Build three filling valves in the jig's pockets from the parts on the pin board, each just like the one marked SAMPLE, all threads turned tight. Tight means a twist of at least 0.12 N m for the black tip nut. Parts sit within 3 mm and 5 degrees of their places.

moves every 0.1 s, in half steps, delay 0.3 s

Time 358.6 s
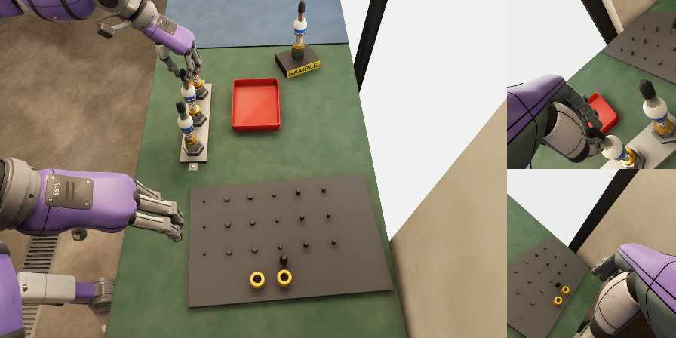C559 R456607294500600500598500518096t515488623i521606624m504606625r487607622e446586221 L453655409500600500404500526010t515466624i524442625m506441625r489457556e356610415

hold
hold
L500500498500494502500t499493498i499504499m500503499
L500500498500486502500t500498500i500501500m500501500
L500500500500464500500t500501500i500499500m500499500
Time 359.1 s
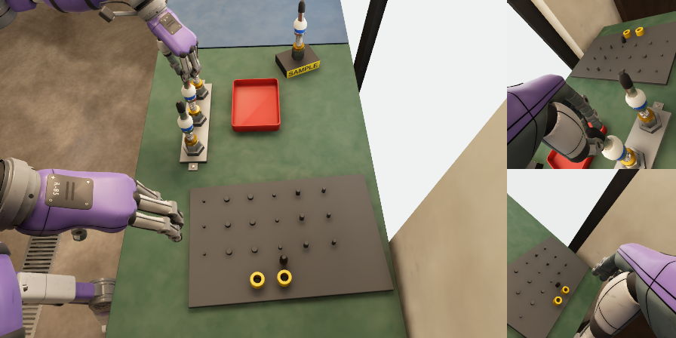C559 R456607294500600500598500518096t515488623i521606624m504606625r487607622e446586221 L453655409501600500418501557010t515466624i524442625m506441625r489457556e362608415

L498500500500442500500t501501500i500498500m500499500
L498500498500424500500t501502500i500498500m500498500
L500500498500412500500t501502500i500497500m500498500
L502500498500406500500t500504500i500494500m500495500r500501502
L502500500500400500500m500495499r500501505
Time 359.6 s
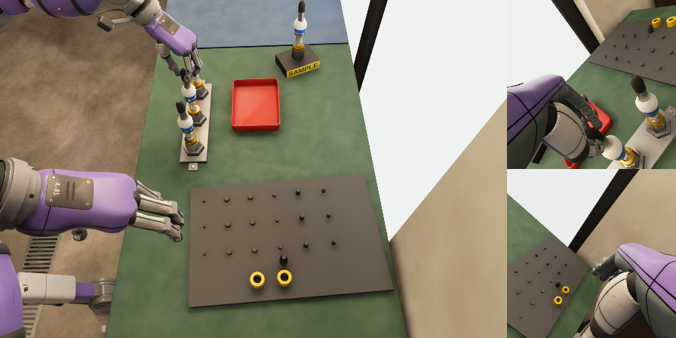C559 R456607294500600500598500518096t515488623i521606624m504606625r487607622e446586221 L453655409499600500402499521014t515468624i524440626m506439626r489457556e356610415

Re498500500 L502498500500396498500m500496499r501503506e532478499
L502500500500394498500m500499500r501502506
L502498502502390500500r501501505
L502502500500390502500e593458484
L504500499500388500500r500500502
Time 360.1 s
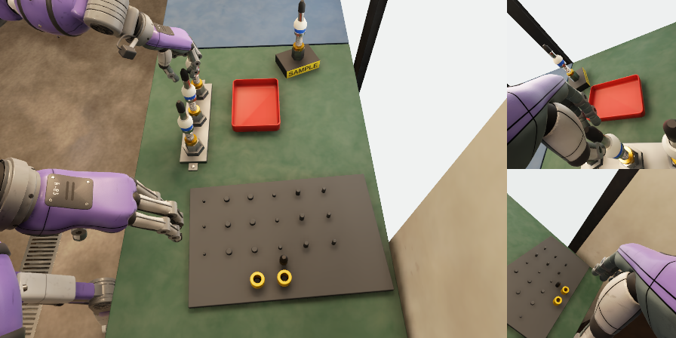C559 R456607294500600500598500518096t515488623i521606624m504606625r487607622e446586221 L453655408500600499416500445024t515472624i524434626m506433625r490460561e358609415

L502498502500390500500
L500500500500386502500e601472463
L500502500500388502500
L502502500500390502500e586482455
L502502500498392502500e576484455
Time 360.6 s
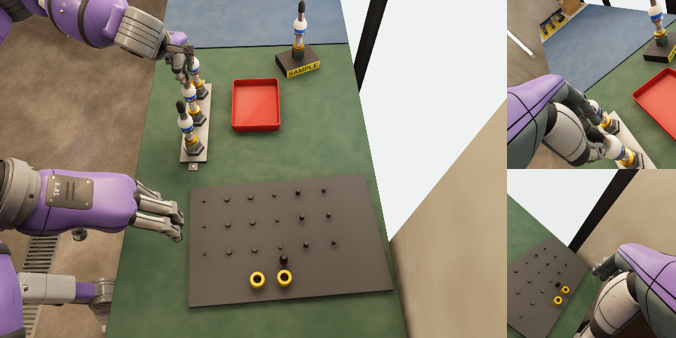C559 R456607294500600500598500518096t515488623i521606624m504606625r487607622e446586221 L454655408501600500500500400024t515472624i524434626m506434625r490460566e380600411

L502496500500416500500
L500498500500456500500
hold
hold
hold
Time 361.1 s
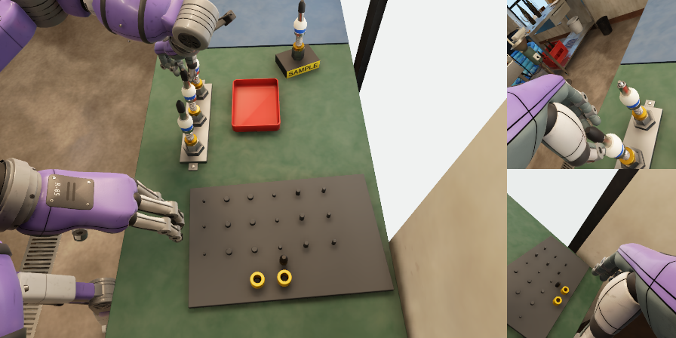C559 R456607294500600500598500518096t515488623i521606624m504606625r487607622e446586221 L454655408500600500578500437024t515472624i524434626m506434625r490460566e401596400

Lt500495500i499506500m500505500
hold
L498500500t500495500i500506500m500505500
Lt500496500i500506500m500505500
Lt500496500i500504500m500505500
Lt500501500i500501500m500503500
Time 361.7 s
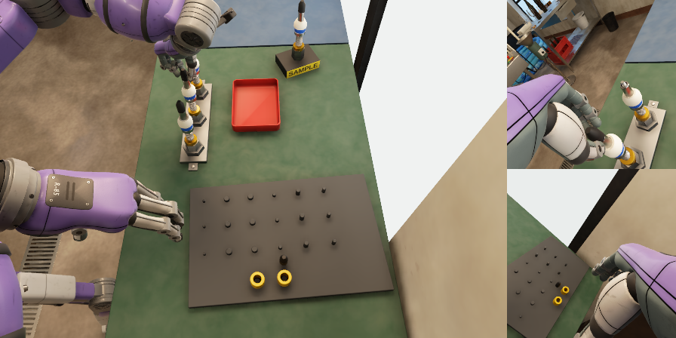C559 R456607294500600500598500518096t515488623i521606624m504606625r487607622e446586221 L454655408500600500578500437016t515469624i524438626m506437625r490460566e401596400

Lt500495498i499503498m500502498
Lt501490497i499505498m500503498r500499498
Lr500500497
Lt500492498r500500497
L500500500500504500500r500500497
L500500500500512500500r500500497e498492500
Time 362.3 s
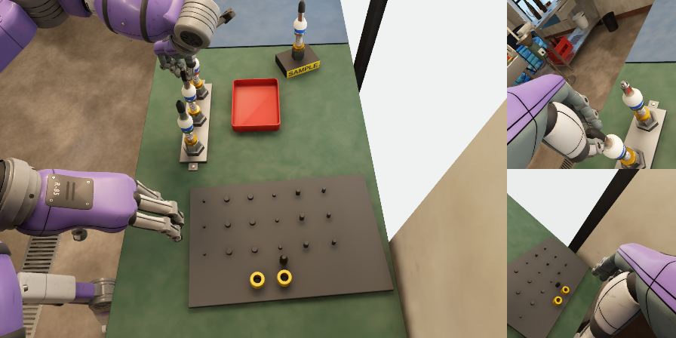C559 R456607294500600500598500518096t515488623i521606624m504606625r487607622e446586221 L454655408500600500578500437011t515467624i524441626m506441625r490460564e401596401

L500500500500536500500r500500497
L500500500500570500500
L498500498500594500500r500499497e441496532
L498500498500602500500t501491497i499506498m500504498
L500502498500604500500t501490497m500505498e419504536
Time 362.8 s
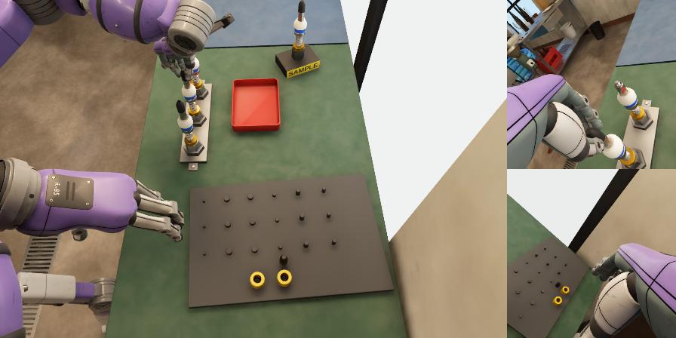C559 R456607294500600500598500518096t515488623i521606624m504606625r487607622e446586221 L454655408500600500565500424011t515466624i524441626m506441625r490460560e399595401

L500502498500602500500t501489497i499507498r500499499
L498500498500602500500e407544536
L498500500500604500500r499499499
L498502502500602500500r499499499
L498502502500602500500
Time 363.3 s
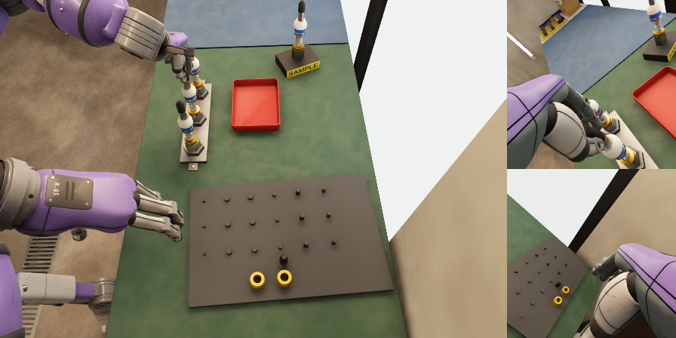C559 R456607294500600500598500518096t515488623i521606624m504606625r487607622e446586221 L454655408500600500478500402010t516466624i524441626m507441625r490458557e381596410

L498502500498602500500
L498502502498600500500
L498502502500600500500
L498502502500598500500
L500502502498594500500
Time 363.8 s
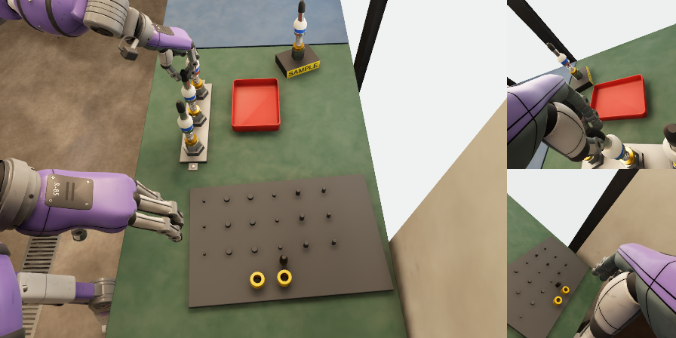C559 R456607294500600500598500518096t515488623i521606624m504606625r487607622e446586221 L453655408499600500409499458010t516466624i525441626m507441625r489457556e359608415

L500500502500594500500
L500500502500590498500
L502500500500558498500
hold
hold
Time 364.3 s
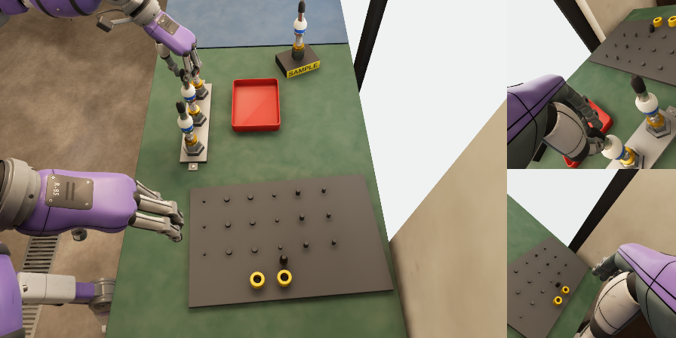C559 R456607294500600500598500518096t515488623i521606624m504606625r487607622e446586221 L453655409500600500409499541010t516466624i525441626m507441625r489457556e358609415

hold
L500500500500494500500t500495499i499503499m500503499
L500500500500486500500t500499500i500501500m500501500
L498500498500466500500t500501500i500499500m500499500
L498502500500442500500t500501500i500498500m500498500
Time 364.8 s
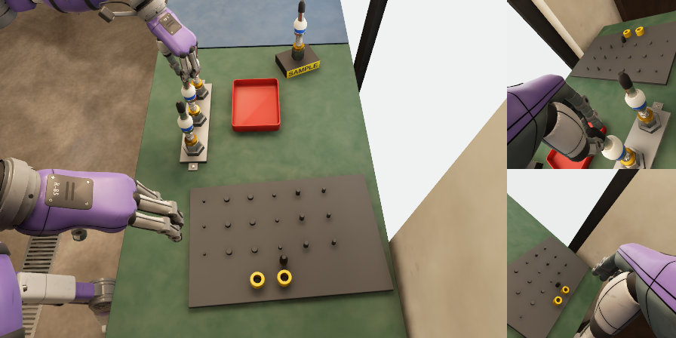C559 R456607294500600500598500518096t515488623i521606624m504606625r487607622e446586221 L453655409500600500418500557010t516466624i525441626m507441625r489457556e362608415

L500502500500424500500t501502500i500497500m500498500
L500500498500412500500t501502500i500497500m500497500
L500498498500404500500t500504500i500494500m500495500r500501504
L502500498500402500500m500495499r501502506
Re498500500 L502500500500398500500i499497499r501503507e535478500
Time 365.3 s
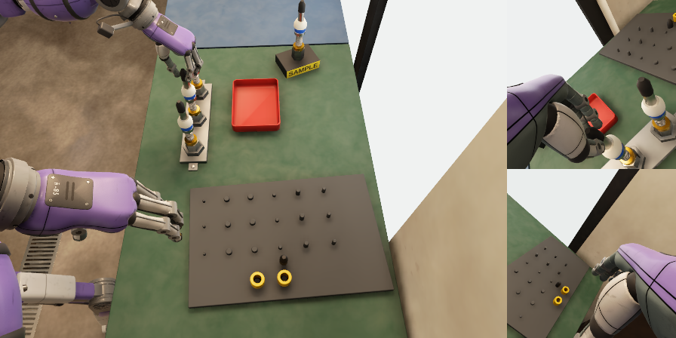C559 R456607294500600500598500518096t515488623i521606624m504606625r487607622e446586221 L453655409500600500401500514016t516469625i525439626m507438626r489457556e356610415

L504500499500394498500m499500500r500501505
L504496501500390498500r500500504
L502500500500388500500m500501500e595460484
L502500502500390502500
L502500502500390502500r500500501
